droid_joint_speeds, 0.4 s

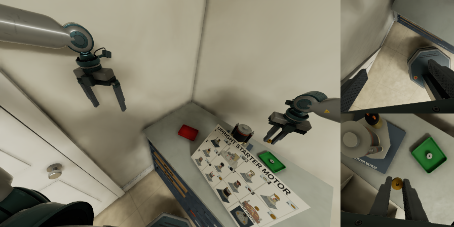R joints 96 61 -105 99 -89 79 -125, 593 -429 1091, 0 0 -100, -31 -95 0, 23. L joints -23 127 27 121 120 -73 42, 469 371 1290, 0 0 -100, 0 -100 0, 128. Torso joints 880. Base. Camera 136 17 1612, 72 16 -68, 21 -98 0

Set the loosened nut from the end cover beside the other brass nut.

[-0.15, 0.07, -0.11, 0.04, -0.12, -0.23, 0.68, 1.00, 0.00, 0.00, 0.00, 0.00, 0.00, 0.00, 0.00, 0.00, 0.000, 0.000, 0.000, 0.000]
